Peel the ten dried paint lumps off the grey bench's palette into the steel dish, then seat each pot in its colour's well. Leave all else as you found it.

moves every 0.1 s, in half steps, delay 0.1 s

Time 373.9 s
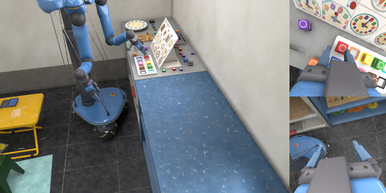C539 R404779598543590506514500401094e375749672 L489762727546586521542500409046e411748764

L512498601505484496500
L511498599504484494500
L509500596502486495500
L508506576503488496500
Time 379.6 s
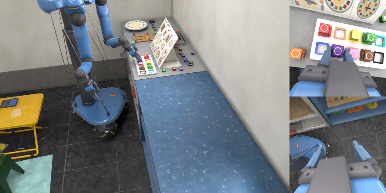C539 R404779598543590506514500401094e375749672 L479765705555583509516500401041e408748762

L472490578500502509500
L470498584498500510500
L470500584499500512500
L470502579500502509500
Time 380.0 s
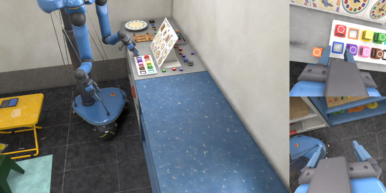C539 R404779598543590506514500401094e375749672 L473762721549587507515499401046e402749773

L477510562501502506500
L485514543501500506500
L493510521
hold
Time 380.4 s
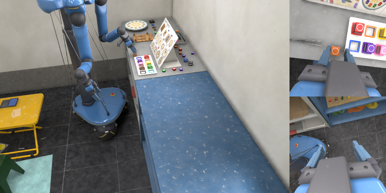C539 R404779598543590506514500401094e375749672 L468764735544590506513500401046e393748782

hold
hold
L499516498
L497530499
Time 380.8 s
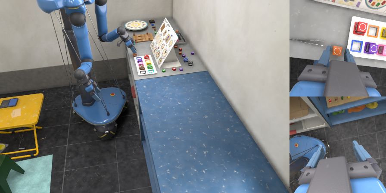C539 R404779598543590506514500401094e375749672 L468765735543590506514500401046e393748783

L498528501
L500518500500502500460
L500508500500502500460
L500504500500500500460
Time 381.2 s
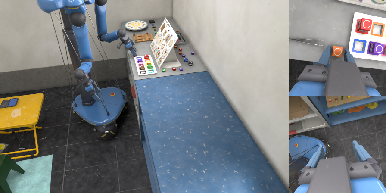C539 R404779598543590506514500401094e375749672 L468770735544590506513500401046e391747785

hold
L500500500500500500460
L500498500500500500467
hold
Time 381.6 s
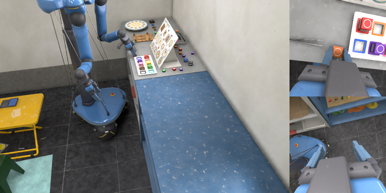C539 R404779598543590506514500401094e375749672 L468771735544590506513500401032e391747785

hold
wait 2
L498482501
L503464496
L519454480
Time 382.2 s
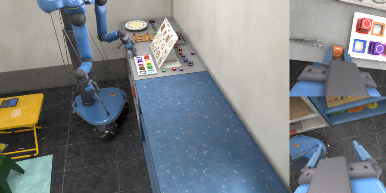C539 R404779598543590506514500401094e375749672 L468769735544590506513500401032e391747785

L538452464500498500500
L556470446
L566490434500498500500
L569498431
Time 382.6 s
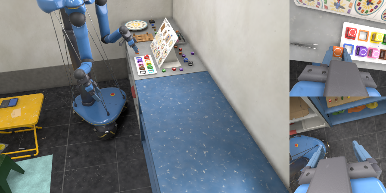C539 R404779598543590506514500401094e375749672 L475760728543590506514500401032e402749773

L570500433
L568502434
L561508439499498498500
L541524460
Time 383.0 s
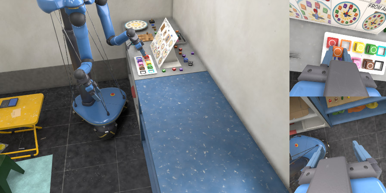C539 R404779598543590506514500401094e375749672 L491761713543590507515501401032e417746758

L518534482
L505522496
hold
L498502501
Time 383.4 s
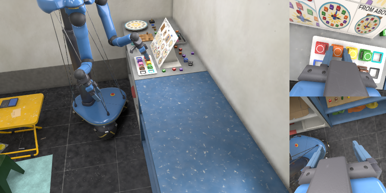C539 R404779598543590506514500401094e375749672 L497766707544590507516500401032e420745755

hold
L500500500
hold
L500500500
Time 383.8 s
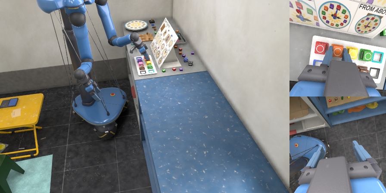C539 R404779598543590506514500401094e375749672 L497766707544590507516500401032e420745755

L500504500
L500510500
L498512501
L498510501
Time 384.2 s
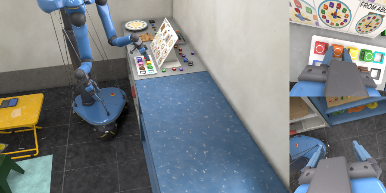C539 R404779598543590506514500401094e375749672 L497768707544590507516500401032e419745755

L500510500
L500510500
L500504500
hold
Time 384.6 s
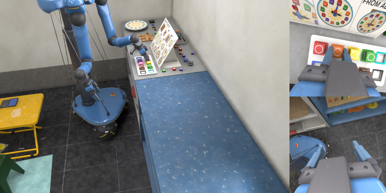C539 R404779598543590506514500401094e375749672 L497769707544590507516500401032e419745756

hold
L500502500500500500510
L500502500500500500509
hold
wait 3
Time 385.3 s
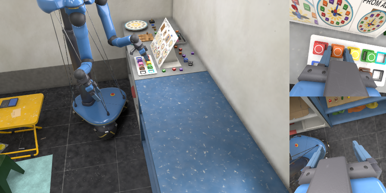C539 R404779598543590506514500401094e375749672 L497770707544590507516500401041e419745756

L499488503500498500500
L498466505500494500500
L491460527500486500505
L478474560501476497500
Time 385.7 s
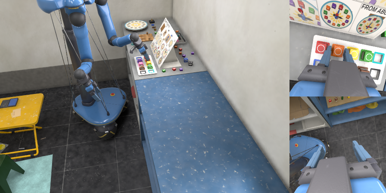C539 R404779598543590506514500401094e375749672 L496765708544589508519500402041e419745755

L469488582502468495500
L466494590502464495500
L466498590502464495500
L467500587501466493500
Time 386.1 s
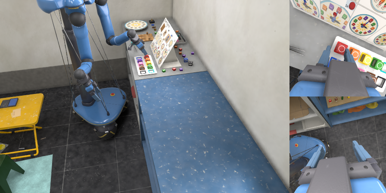C539 R404779598543590506514500401094e375749672 L489762726543588520542500409046e414747762

L467500587500466491500
L465500588499466489500
L466500590500464491500
L463498589501464493500
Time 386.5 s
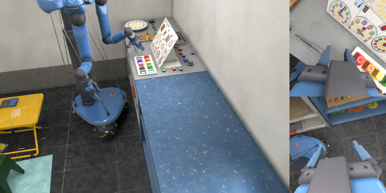C539 R404779598543590506514500401094e375749672 L482762746543585531564495424046e403749772

L465498588501466493500
L465500588502466495500
L463500589503466496500
L462500587503464496500
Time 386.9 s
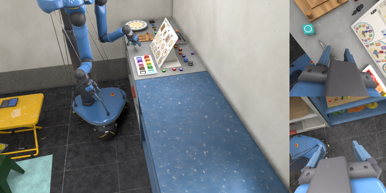C539 R404779598543590506514500401094e375749672 L474762766537583542582492444046e393748780

L462498587503464496500
L462498587504466498500
L467504578504470503500
L472512561502474508500
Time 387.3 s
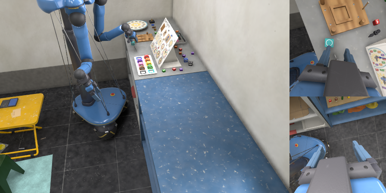C539 R404779598543590506514500401094e375749672 L465762785525582551594491467046e383746782

L480512536501482511500
L492506515
hold
L502500499500500500500
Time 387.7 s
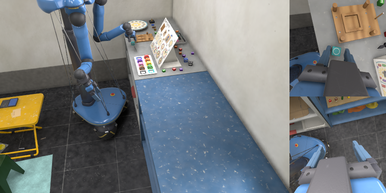C539 R404779598543590506514500401094e375749672 L461764792516583554597497477046e381746779

hold
L500508500500502500500
L496524500500506500500
L496530500500508500500
L497522499
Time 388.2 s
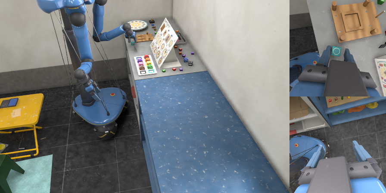C539 R404779598543590506514500401094e375749672 L461767792516583554597497475046e379746780

L500512500500500500460
L500506500500500500460
L500502500500500500460
hold
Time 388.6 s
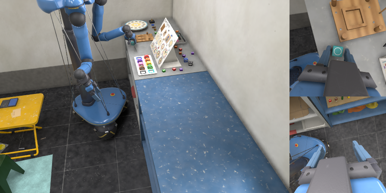C539 R404779598543590506514500401094e375749672 L461770792517583553596497474046e377745780

L500500500500500500460
L500500500500500500490
L500500500500500500490
L500500500500500500490
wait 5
L502480499500500496500
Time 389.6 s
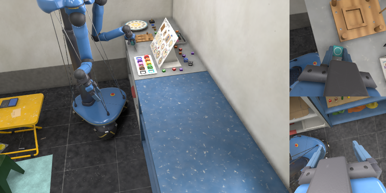C539 R404779598543590506514500401094e375749672 L461770792517583553596497474032e377745780

L504458494501502493500
L514448469502512486500
L526452439502520481500
L534472414501524484500
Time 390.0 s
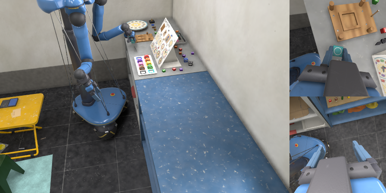C539 R404779598543590506514500401094e375749672 L462763789525581553595491470032e378745782

L536490400498526492500
L536500396496526497500
L536502396496526497500
L536500396497528499500
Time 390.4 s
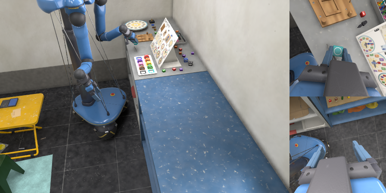C539 R404779598543590506514500401094e375749672 L470759768541579546586483452032e388747784

L535500394498528501500
L535502394499526503500
L535502394500526504500
L535500394500528504500
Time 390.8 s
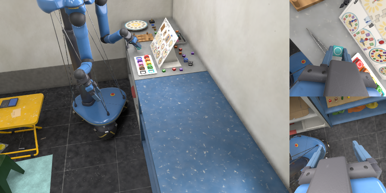C539 R404779598543590506514500401094e375749672 L478759745549579537575483436032e400749775

L533500395503528505500
L532500397503526505500
L532500397503526505500
L532500397505526506500
